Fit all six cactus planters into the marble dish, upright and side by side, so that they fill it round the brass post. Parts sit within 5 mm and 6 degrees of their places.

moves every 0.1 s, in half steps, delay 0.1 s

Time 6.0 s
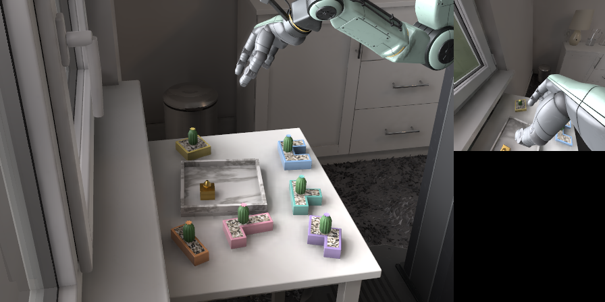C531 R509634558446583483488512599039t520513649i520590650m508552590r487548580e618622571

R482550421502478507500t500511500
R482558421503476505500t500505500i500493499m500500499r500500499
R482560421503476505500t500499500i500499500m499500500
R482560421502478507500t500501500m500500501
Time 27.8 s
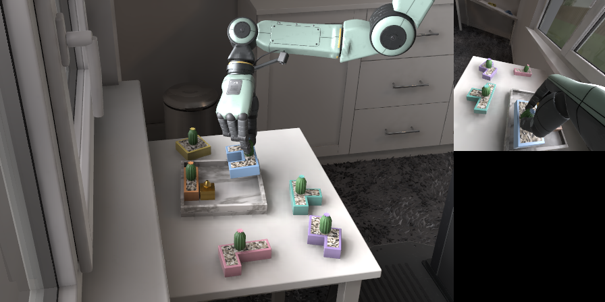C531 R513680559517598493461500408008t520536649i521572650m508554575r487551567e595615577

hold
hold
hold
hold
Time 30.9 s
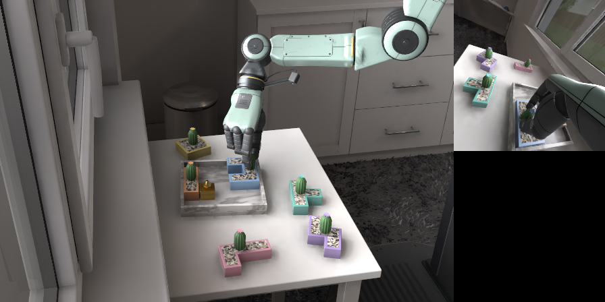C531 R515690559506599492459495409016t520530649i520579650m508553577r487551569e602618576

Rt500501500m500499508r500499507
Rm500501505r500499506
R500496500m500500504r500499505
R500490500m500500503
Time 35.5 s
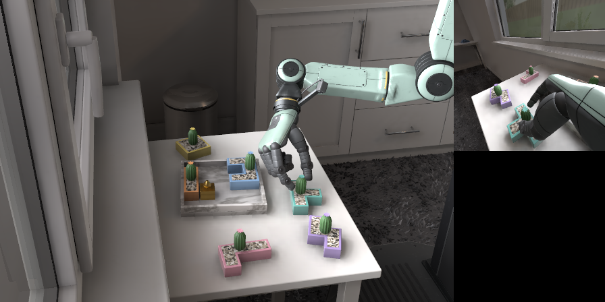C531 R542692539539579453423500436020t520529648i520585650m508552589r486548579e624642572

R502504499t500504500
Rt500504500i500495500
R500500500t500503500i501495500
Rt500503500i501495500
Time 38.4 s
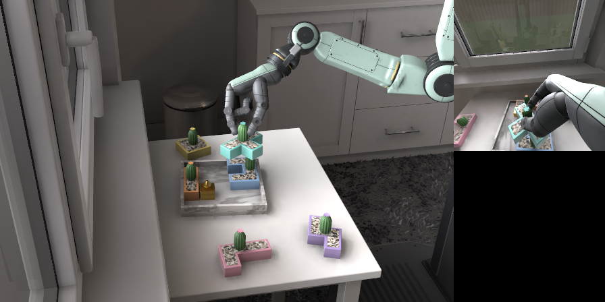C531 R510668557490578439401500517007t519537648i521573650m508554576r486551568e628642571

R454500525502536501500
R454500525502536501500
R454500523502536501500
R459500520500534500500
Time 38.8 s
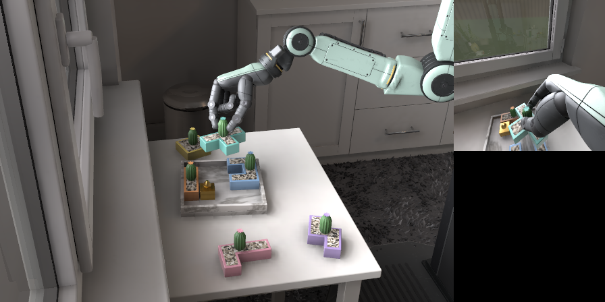C531 R497668564472579445411501546007t519537648i521573650m508554576r486551568e626642571

R466502518500532500500
R476508512502526501500
R486512507502516501500
R493528502
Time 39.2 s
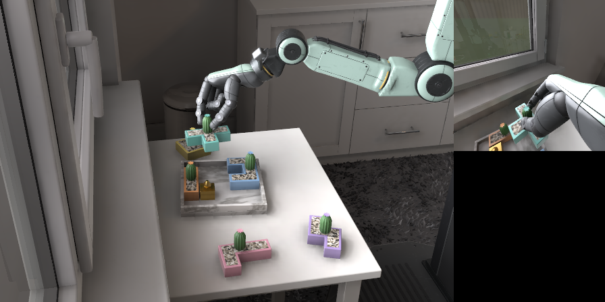C531 R489668568460579453425501566007t519537648i521573650m508554576r486551568e622642571

R498544499500502500500
R500550500
R502544501
R502528501
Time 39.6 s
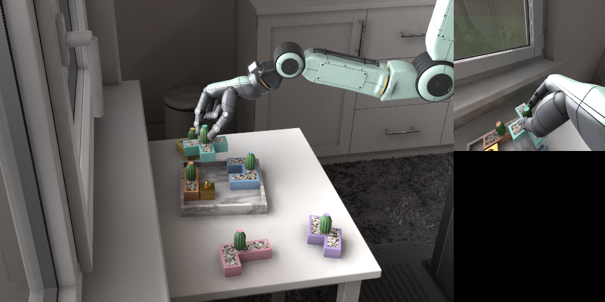C531 R488677568459579454427501568007t519537648i521573650m508554576r486551568e622642571

R500514500
hold
hold
hold
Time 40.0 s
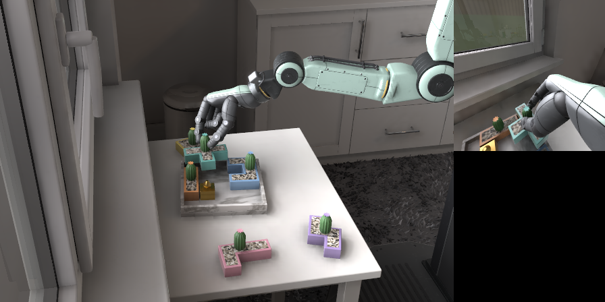C531 R488682568458579455427501568007t519537648i521573650m508554576r486551568e623642571

hold
R500500500501502502500
R499502502501504504500
R499504502499504504500
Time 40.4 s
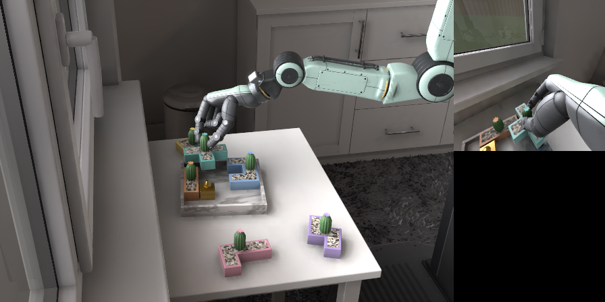C531 R488682568458579455427500569007t519537648i521573650m508554576r486551568e623642571

R499506502
R502508501500502500500
R502512501500504500500t503509498
R504514493500510500500
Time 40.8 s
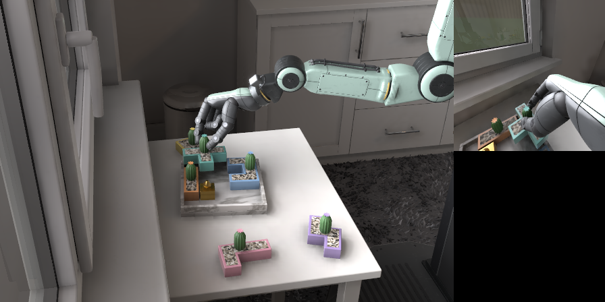C531 R488683569455578456429499570007t519537648i521573650m508554576r486551568e623642571

R506514487500516500500
R505514489
R501514496500504500500
R499514502
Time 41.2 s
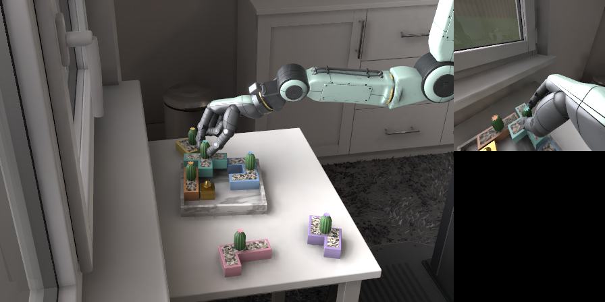C531 R489686567452578460434499576007t520537648i521573650m508554576r486551568e625642570

R499514504500498500500
R499510504
R499506502
R500502500
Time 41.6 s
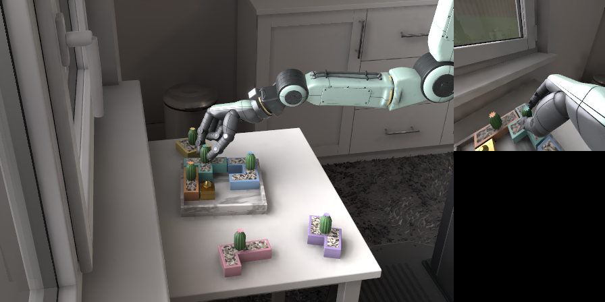C531 R488689567452578459434499575007t520537648i521573650m508554576r486551568e624642570

hold
hold
R500498500500498500500
R499496502500496500500
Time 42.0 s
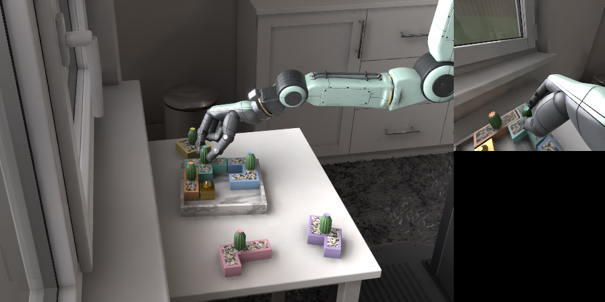C531 R488690567452578459434499575007t520537648i521573650m508554576r486551568e624642570

hold
R500500500500498500500t500507499i501493498
R500502500t500502499i500498499
R500502500t500499500i500501500
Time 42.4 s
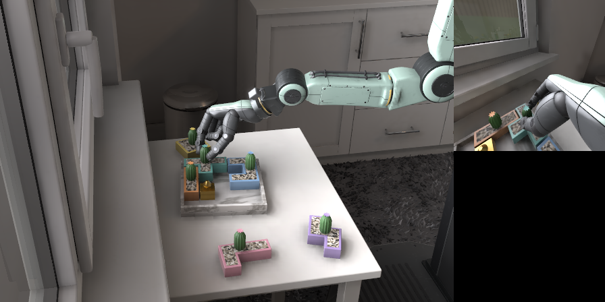C531 R488690567453578458433499574008t520537648i521573650m508554576r486551568e624642570

hold
Ri500501500
Rt501499500i500501500
Rt501497500i500503500
Rt500494500i499506500m500499503r500499503
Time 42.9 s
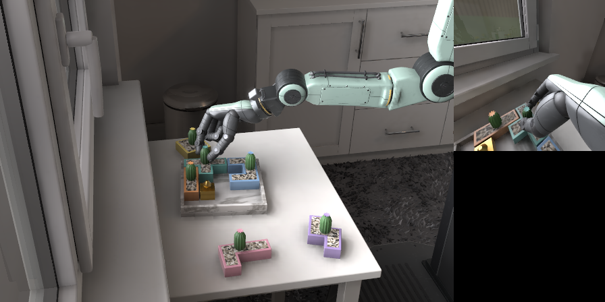C531 R488690567453578458432499574010t520535648i521575650m508554576r486551568e624642570

Rt500496500m500497505r500497507
Rm500499509r500497508
Rt500501500m500501506r500499507
R500498500m500500504r500500505
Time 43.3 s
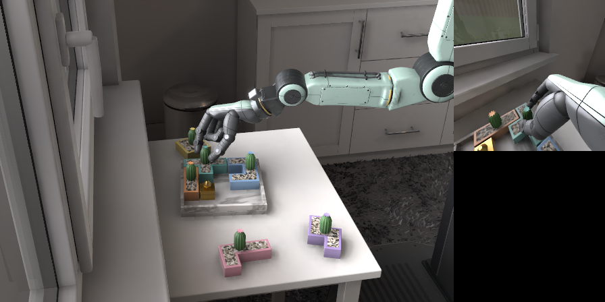C531 R488690567453578458433499574017t520530648i520581650m508551582r486549574e624642570

R500496500m499500503
R500490500r500500502
R501482502t500498500i500501499m500500503
R500468506t499495500i499505499m500500503
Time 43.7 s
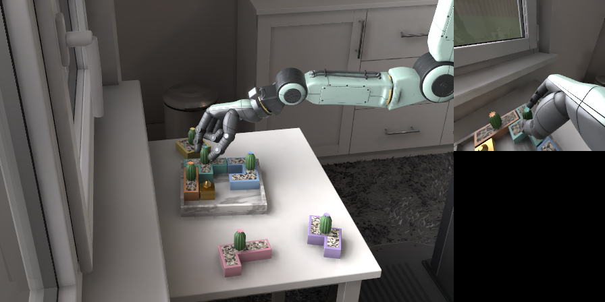C531 R488689567453578458433499574016t520531649i520582650m508552587r486549579e624642570

R500456515t499495500i499505500
R497462532500502500500m500501501
R497478551500504500500
R494490569498504499500
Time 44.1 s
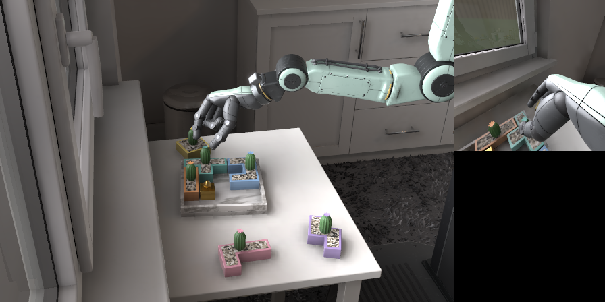C531 R488681571453578459433499574024t519526649i519587650m508552589r486549579e624642571

R495498581498504499500
R495500586500504500500
R495502581500504500500
R496510567500504500500
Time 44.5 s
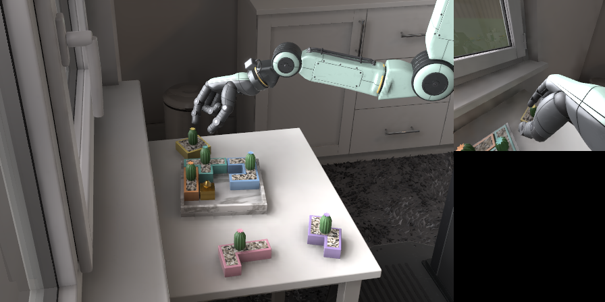C531 R487680588452577459435500576024t519526649i519587650m508553589r486549579e621642573

R497518549
R498518529500502500500
R499512512
hold
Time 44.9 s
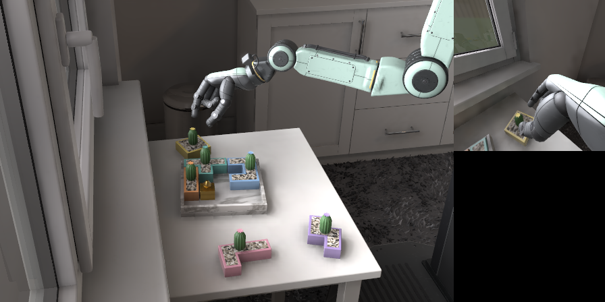C531 R486683600451577459436500577024t519526649i519587650m508553589r486549579e618641575

R500500500
hold
hold
R499506498
R493512494
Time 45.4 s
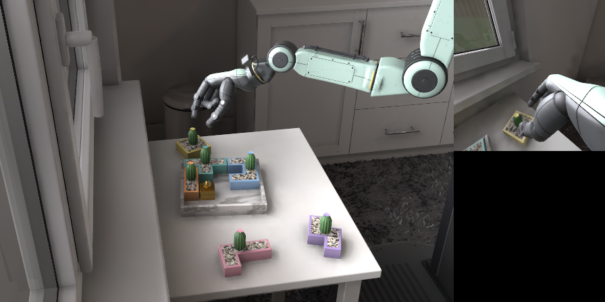C531 R486683600451577460437500577024t519526649i519587650m508553589r486549579e618641575

R486520490
R481526485t500502500i500497500
R479530484t500504500i500496500
R481530485t501508499i501492499m500500497r500500497
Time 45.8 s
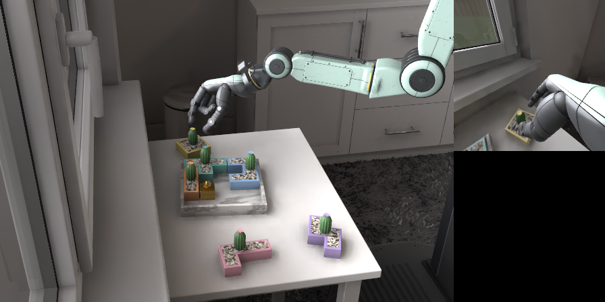C531 R483688598451577459437500577024t519526649i519587650m508553589r486549579e616641575

R487522488t500502500i500497500m500500501r500500501
R491512494t500501500i500497500m500500501r500500501
R497506497t500504499i501495499m500500499r500500499
R501504498500502500500t500501500i501497500m500500501r500500501
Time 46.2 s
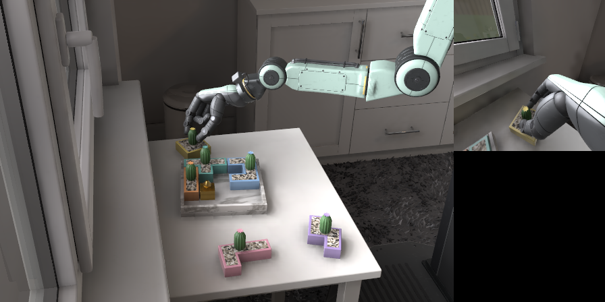C531 R480693596451577460437500577017t520531648i520581650m508552589r486549579e613640575

R500502500t500503500i501496500m500500501r500500501
Ri500498501
Rt500503500i500496500
Rt500503500i500495500
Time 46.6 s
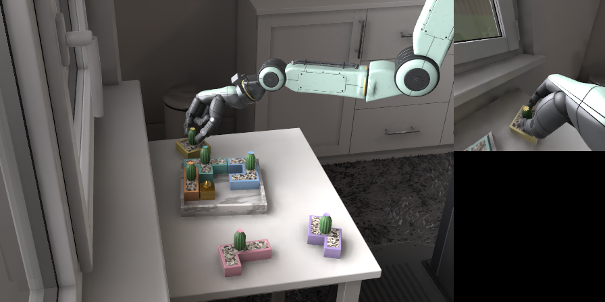C531 R480693595451577460437500578011t520534648i521577650m508552590r486549580e612640575

Ri500495500
Rt500499501i500499500
Rt500503499i501496498m500500499r500500499
R501498498t500508498i501493497m500500496r500500496
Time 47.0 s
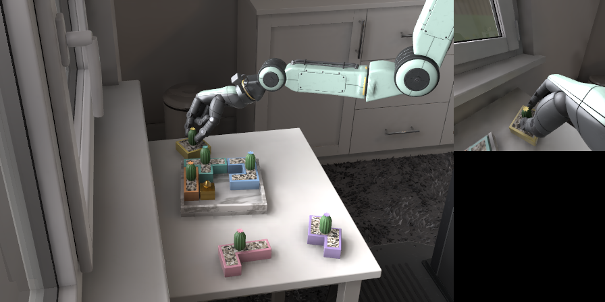C531 R480693596451577460437500578009t520535649i521574651m508552590r486549580e612640575

R501492498t500510497i501491497
R500482500t501509498m500500496r500500496
R503462497m500500496r500500497
R508442488500504500500m500500496r500500497
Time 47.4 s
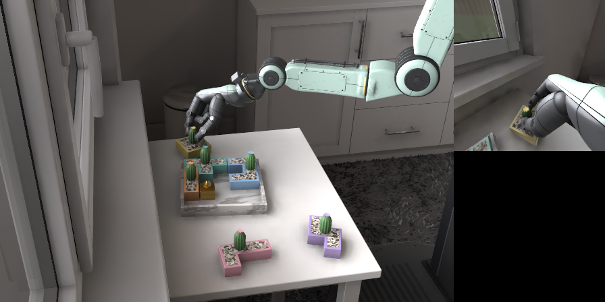C531 R480692595451577460437500578007t519536648i521573650m508553586r486549576e613640575

R517430469500508500500m500500496r500501497
R526426451500512500500m500500496r500501497
R534430435500514500500
R541440424500516500500m500500497r500501497
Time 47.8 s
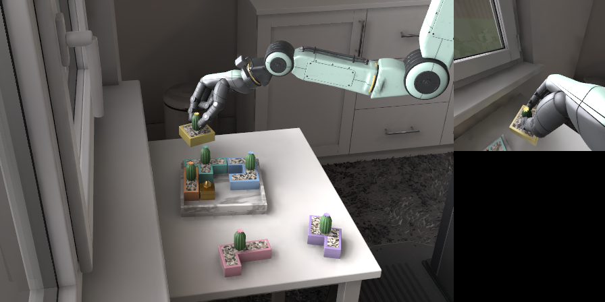C531 R484677589448577463442500582007t519536648i521573650m508553581r486550572e618641573

R543460418500516500500m500500497r500501497
R543480416500516500500
R543494416500516500500m500501498r500501498
R543500416498516499500
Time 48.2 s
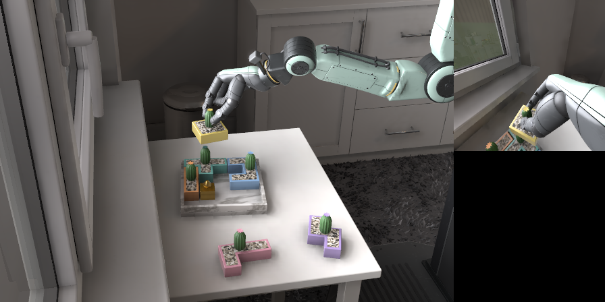C531 R493668572444578471453499588007t519536648i521573650m509553577r486551568e627642570

R545502417498516499500
R543502416500516500500
R543502416500516500500
R541502418498514499500
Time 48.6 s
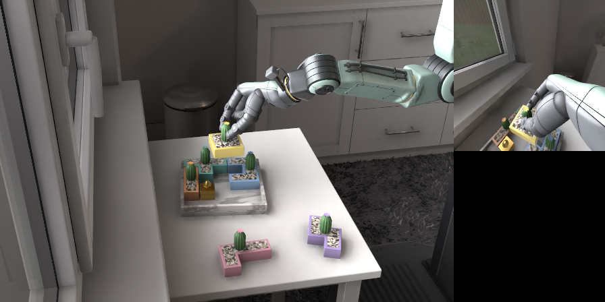C531 R503668554440577479466499594008t519536648i521573650m509554576r486551567e629642570

R536502429499514498500
R530504442499512498500
R519510462499508498500
R510520480501504498500
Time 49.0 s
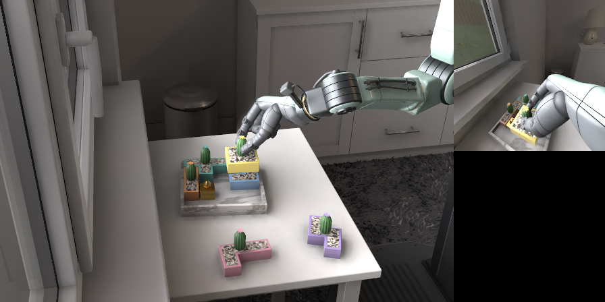C531 R511668539438577486477499597008t519536648i521573650m509554576r486551567e626642567

R505536491500502500500
R501546496498500499500
R500546500
R502540501
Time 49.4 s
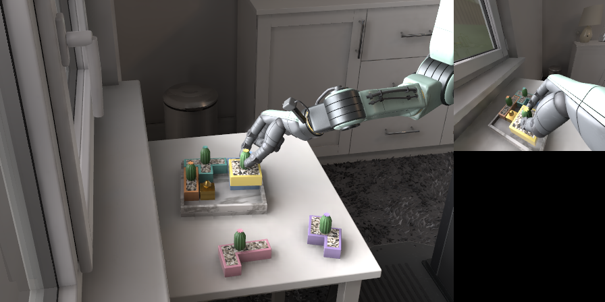C531 R512675536437577487479500598008t520536648i521573650m509554576r486551567e625642566

R502526501
R500512500
R500504500
hold
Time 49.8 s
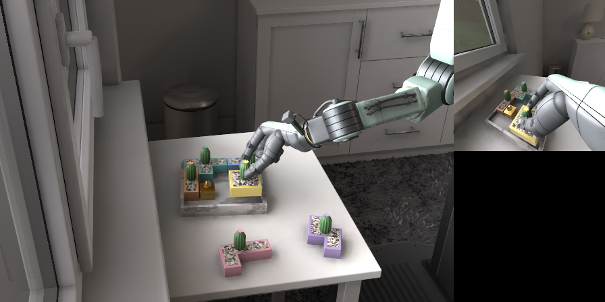C531 R512681536438577487479500598008t519536648i521573650m509554576r486551567e626642567

hold
R501500502t502509498i501492498
hold
R501502502498498499500
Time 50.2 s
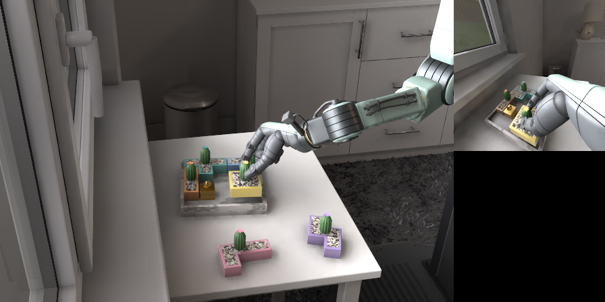C531 R512682536438577487479500598008t520537648i521573650m509554576r486551567e626642567

R501506502
R501510502
R500512500
R499512502
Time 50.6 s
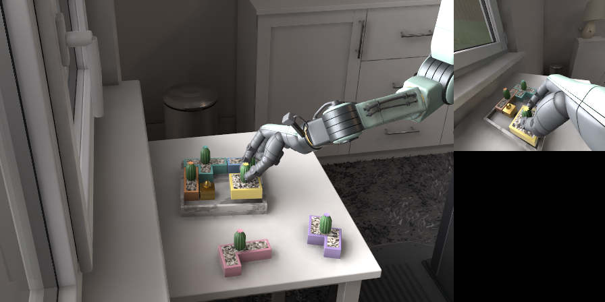C531 R512684537438577485478501598008t520537648i521573650m509554576r486551567e626642567

R499512504500502500500
R501514504
R501512502
R504514501
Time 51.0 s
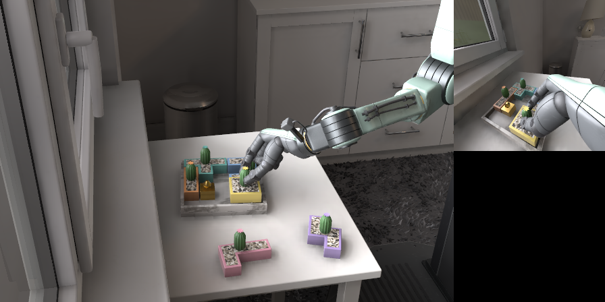C531 R512687537438577486479501598008t520537648i521573650m509554576r486551567e626642567

R504514499
R504512499
R502508499
hold
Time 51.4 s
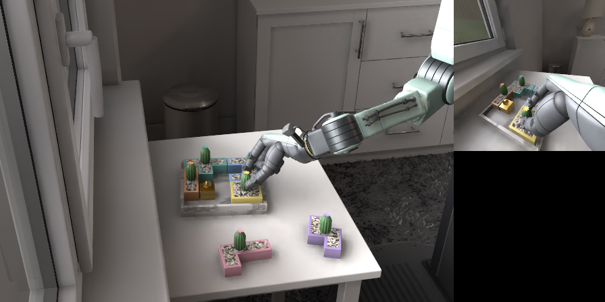C531 R513690537438577486479501598008t520537648i521573650m509554576r486551567e627642567

hold
hold
R500500500t501504499i501496499
R500502500t500499500i500499500
Ri500501500
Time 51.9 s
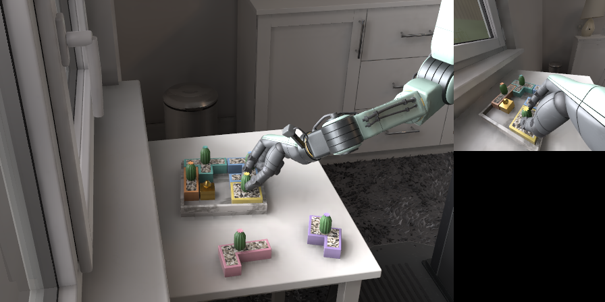C531 R513690537438577486479501598008t520536648i521573650m509554576r486551567e626642567

hold
Rt500499500i500501500
Ri500502500
Rt500496500i499505500
Ri499504500
Ri499504500m500500502r500498504
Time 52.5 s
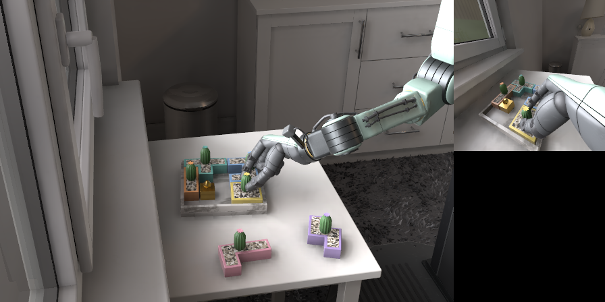C531 R513690537438577486479501598014t520533648i521578650m509554576r486551567e626642567

Rm500499508r500497507
R500498500m499499510r500498509
R500494500r500499507
R500490500m499501504r500500505
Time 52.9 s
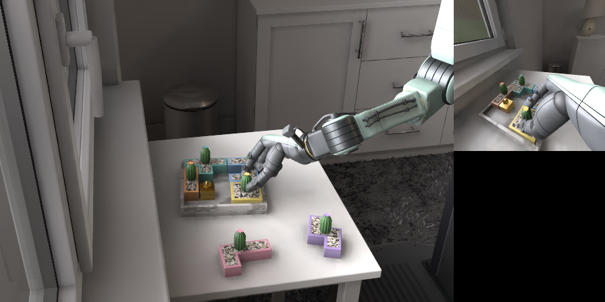C531 R513690537438577486479501598016t520531648i520581650m508553584r486549575e626642567

R501480498t500498500i500502500m500500503r500500503
R498458491501502498500t500495500i500505500m500500503
R497444481502504492500
R495450457504506486500i499503500m500500502
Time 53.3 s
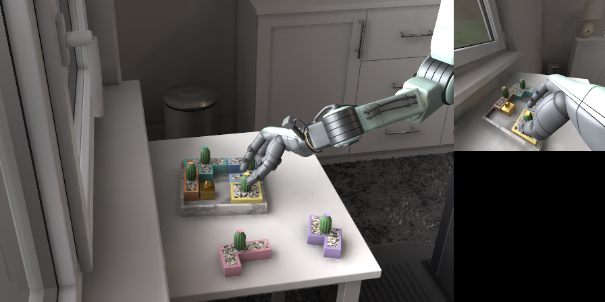C531 R513683536439578487480501598021t520528648i520584650m508553588r486548579e626642567

R493464436503510482500
R489480418504512478500
R488494408504510476500
R489498404504510476500
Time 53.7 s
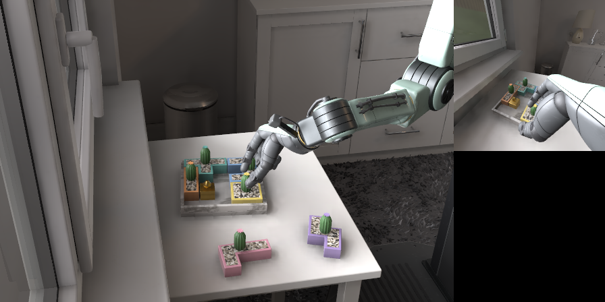C531 R512677521450586493488501599024t520526648i520586650m508553590r486548579e613639555

R491498404502512478500
R491496411500512477500
R491498417500510477500
R490506429499508479500
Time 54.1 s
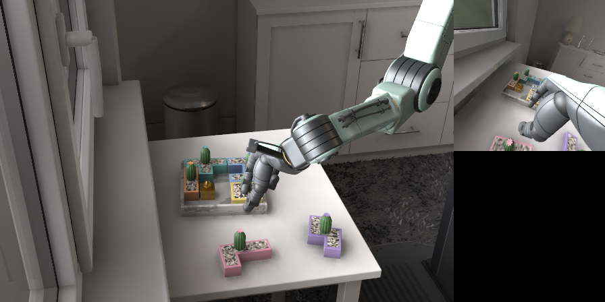C531 R510677501464593499497500600024t520526648i520586650m508553590r486548579e597630535

R493514442501506482500
R495516464499504487500
R498512485
R501506498499502498500
